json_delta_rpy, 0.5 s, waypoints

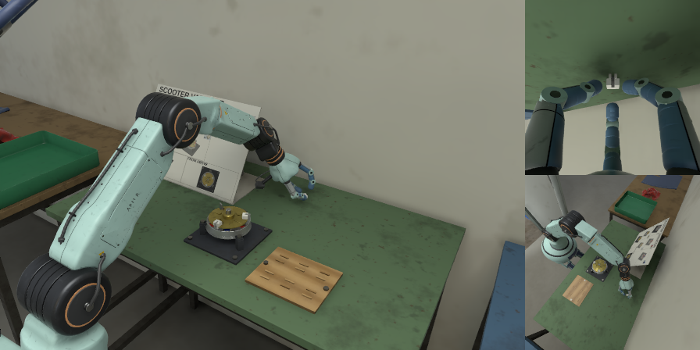R 683 -148 872, 43 -42 -80, 89 33 31, 30, tips 0 -23 146, 20 12 146, -20 12 147. Base. Camera -375 -585 1523, 78 43 -47, 49 -87 2

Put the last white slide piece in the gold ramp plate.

{"arm": {"position": {"x": 5.1, "y": -4.4, "z": -7.9}, "rotation": {"roll": 0.0, "pitch": -0.1, "yaw": 0.1}, "grip": 0.22, "thumb": {"thumb_x": 0.0, "thumb_y": -0.8, "thumb_z": -0.1}, "index": {"index_x": 0.8, "index_y": 0.8, "index_z": 0.0}, "middle": {"middle_x": 0.4, "middle_y": -0.3, "middle_z": -0.8}}, "base": {"forward": 0.0, "left": 0.1, "turn_left": 0.0}}
